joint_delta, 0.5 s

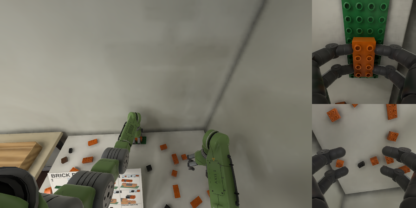R joints -3 -49 84 75 124 142 37, 380 -183 938, 0 0 -100, 0 100 0, 55, tips 18 -35 135, 18 35 135, -18 35 135, -18 -35 135. L joints 2 31 7 43 150 97 -24, 595 215 757, 0 0 -100, 99 13 0, 26, tips 18 20 130, 18 -22 129, -18 -21 129, -18 20 129. Torso joints 761. Base. Camera 114 11 1612, 72 9 -69, 13 -99 0

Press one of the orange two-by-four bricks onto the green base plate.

R500503499497500500501501t500500500i500501500m500501500r500499500 L500529469464520452515486t500487493i500521489m500520490r500481490 B500500500
